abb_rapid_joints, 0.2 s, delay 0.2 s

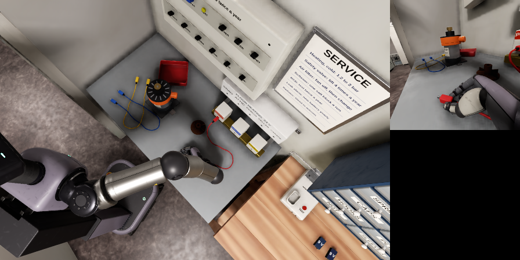R joints 104 36 -21 79 -118 84 82, 375 -284 12, -40 71 -58, 87 49 0, 4, tips 13 27 105, 13 50 106, 5 37 62, -8 34 55. Torso joints 846. Base. Camera 232 -443 1154, 23 14 -96, 53 -85 1
MoveAbsJ [104.0,35.6,-21.0,78.7,-117.8,83.9,82.4], vmax, fine, tool0;
g_MoveTo 4.4;
Set_thumb [12.6,26.5,104.9];
Set_index [12.9,50.3,106.3];
Set_middle [5.2,36.7,62.3];
Set_ring [-8.3,33.5,55.2];
Set_torso [845.6];
Set_base [0.0,0.0,0.0];

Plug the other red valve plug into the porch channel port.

MoveAbsJ [111.3,34.2,-25.5,83.0,-118.8,85.2,83.6], vmax, fine, tool0;
g_MoveTo 0.0;
Set_thumb [13.7,37.3,101.7];
Set_index [15.3,38.9,102.7];
Set_middle [5.3,36.8,57.6];
Set_ring [-8.3,33.8,51.9];
Set_base [0.2,0.0,0.0];
